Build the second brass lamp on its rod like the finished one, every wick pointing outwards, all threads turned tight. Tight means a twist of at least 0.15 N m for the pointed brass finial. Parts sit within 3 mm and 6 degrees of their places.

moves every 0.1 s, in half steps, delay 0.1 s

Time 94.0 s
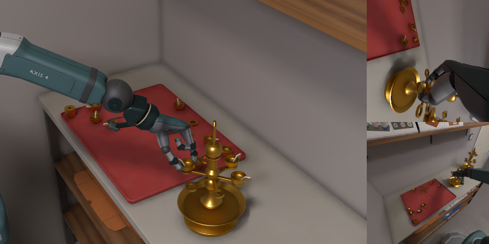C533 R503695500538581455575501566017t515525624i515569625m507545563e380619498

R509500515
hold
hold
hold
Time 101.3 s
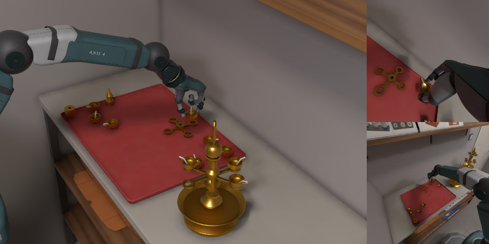C533 R508702566500600500591500541018t515524624i516569625m506544563e404630515

R522470394498518500500
R522470394498518500500
R521470396498518500500
R521470396498518500500
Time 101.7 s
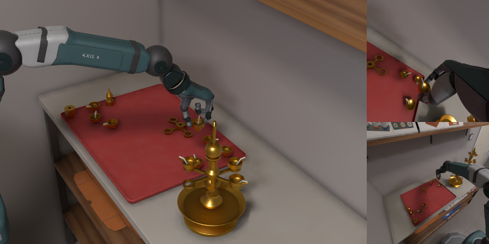C533 R512697547501600500595500530018t515524624i516569625m506544563e402628510

R520468394500518500500
R520466394500518500500
R519468396500518502500
R519476406500516502500
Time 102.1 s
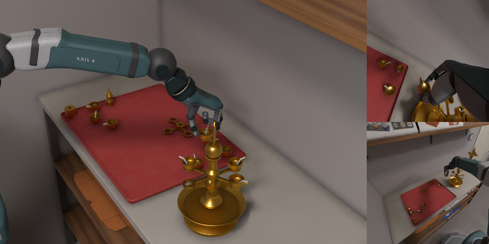C533 R516690525500600499599500517018t515524624i516569625m506544563e401626504

R516486419500514500500
R510506443498510500500
R506522467
R503520486t502509498m500501500
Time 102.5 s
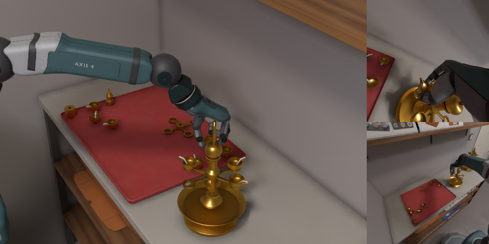C533 R518689511500600499600500508018t515524624i516569625m506544563e402627500

hold
hold
hold
R498504500
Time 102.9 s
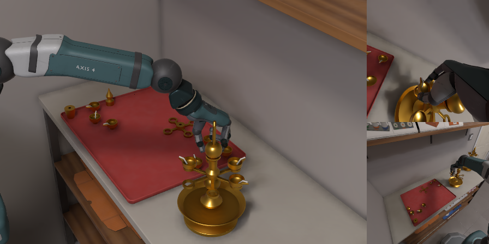C533 R519691510500600498600500508018t516524624i516569625m506545563e403627499

R498506500
R498510500
R500512500
R500512500
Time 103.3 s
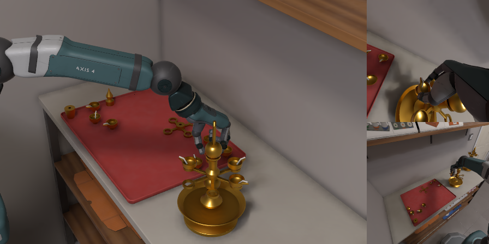C533 R518692510500600498600500508018t516524624i516569625m506545563e403627499

R502510500
R511506498
R519502498
R524500496
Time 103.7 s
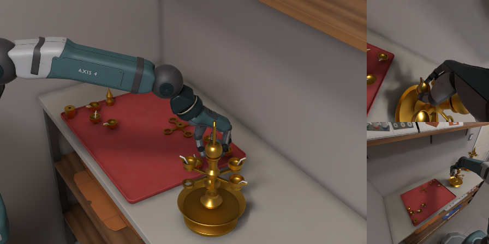C533 R520694509500600498600500508018t516524624i516569625m506545563e404628499

R524500494
R523500491500502498500
R520500493
R512498495
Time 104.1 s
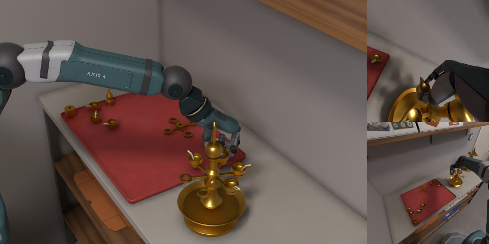C533 R525694508500600498600500507018t516524624i516569625m506545563e408630499

hold
hold
hold
Rt500504499i500496499
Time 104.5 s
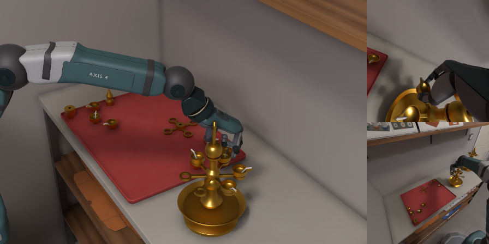C533 R526694508501600498600500507018t516524624i516569625m506545563e409631499

Rt501500500i500499500
R500500500t500498500i500502500
Rt500496500i500504500
Rt499494500i500506500m500499503
Rm500499506
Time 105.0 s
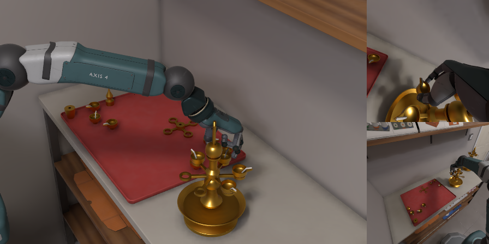C533 R526694508501600498600500507023t516521624i515572625m506545563e409631499

hold
Rt500499500m500500506
R497488503m500500505
R491466510500498500500m500499505
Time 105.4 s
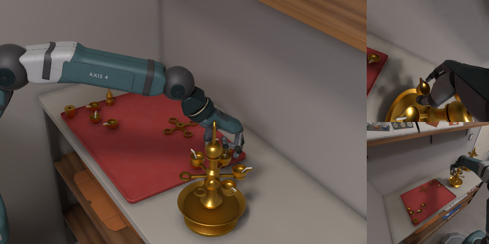C533 R526694508500600498600500507028t515517624i515576625m506544570e409631499

R477454527496490499500i500501500
R457458551494482499500
R438474569492476498500
R429492581492472498500
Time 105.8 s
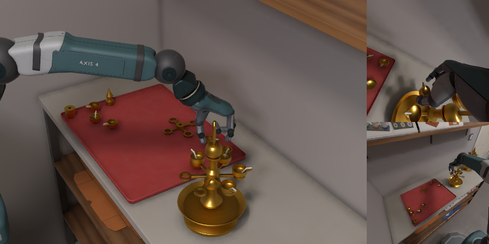C533 R519686515502600495599499516028t515517624i515577625m506543574e404628501

R425506587492472498500
R425514589493470496500
R425520589493470496500
R425524589494470499500
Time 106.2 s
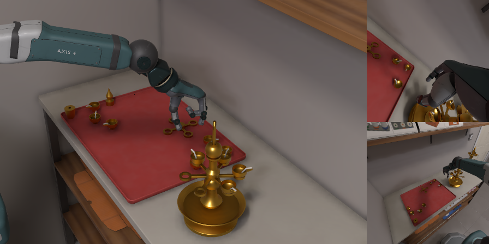C533 R503687533506599490593498537028t515517624i515577625m506543574e391622503

R425526589494470499500
R425524589495470497500
R425524589495468497500
R425526589495468497500
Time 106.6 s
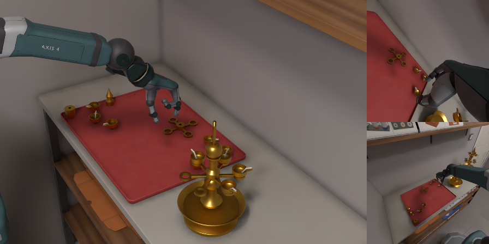C533 R486693553513598487580498560028t515517624i515577625m506543574e380619505

R425528589495468497500
R423526588497468497500
R423526588497468497500
R423526588497468495500
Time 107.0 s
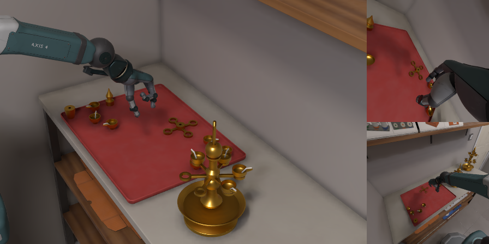C533 R472698568518597487566498575028t515517624i515577625m506543574e377619505

R422526590497466495500
R423526588497466495500
R421528588497466495500
R421528588497466495500
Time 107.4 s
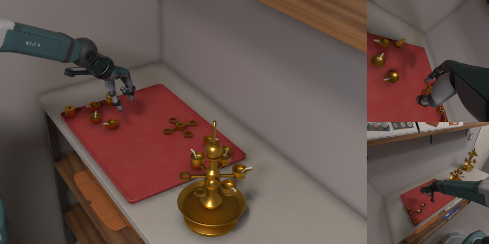C533 R457704586525596489545498589028t515517624i515577625m506543574e375619507

R421526588497466495500
R421526588497466495500
R419526587498468493500
R421530586499468494500
